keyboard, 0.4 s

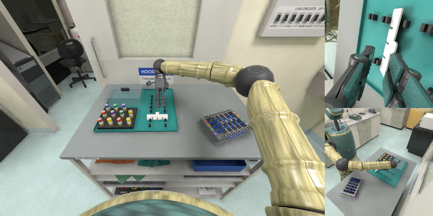R -10 474 567, 1 72 -70, 7 70 72, 24. Head 11 42. Camera 554, 0 66 75, 100 0 0

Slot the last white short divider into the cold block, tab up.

> a19 f21 w8 k3 q3 j3
